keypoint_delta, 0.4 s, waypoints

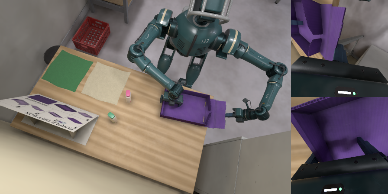R 217 1050 348, 2 100 -1, 97 -2 -23, 108. L 564 1048 269, -63 77 13, 75 64 -16, 0. Base. Camera 1883, 5 94 35, 100 -5 0

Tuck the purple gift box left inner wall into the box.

R501508500493498502502502500 L484467503519515495495498501
